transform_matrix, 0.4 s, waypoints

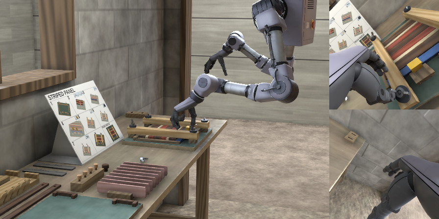R 479 -339 237, 0 0 -100, 100 0 0, 96, tips 15 -12 123, 26 105 124, 5 106 125, -16 106 122, -40 102 103. L 342 356 92, -1 0 -100, -99 -13 1, 45, tips 15 -13 124, 23 -73 125, 5 -73 125, -11 -40 66, -27 -38 59. Base. Camera -557 2257 597, 45 -87 -20, -89 -46 1
right matrix: 0.000 1.000 0.000 0.479 1.000 0.000 -0.001 -0.339 -0.001 0.000 -1.000 0.237; gripper: 0.096; thumb: 0.015 -0.012 0.123; index: 0.026 0.105 0.124; middle: 0.005 0.106 0.125; ring: -0.016 0.106 0.122; little: -0.040 0.102 0.103
left matrix: 0.127 -0.992 -0.009 0.342 -0.992 -0.127 -0.005 0.356 0.004 0.010 -1.000 0.092; gripper: 0.045; thumb: 0.015 -0.013 0.124; index: 0.023 -0.073 0.125; middle: 0.005 -0.073 0.125; ring: -0.011 -0.040 0.066; little: -0.027 -0.038 0.059
base: 0.000 0.000 0.000

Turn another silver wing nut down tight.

right matrix: 0.000 1.000 0.000 0.480 1.000 0.000 0.000 -0.339 0.000 0.000 -1.000 0.237
left matrix: 0.240 -0.971 -0.006 0.351 -0.971 -0.240 -0.002 0.332 0.000 0.006 -1.000 0.092; gripper: 0.035; thumb: 0.014 -0.023 0.124
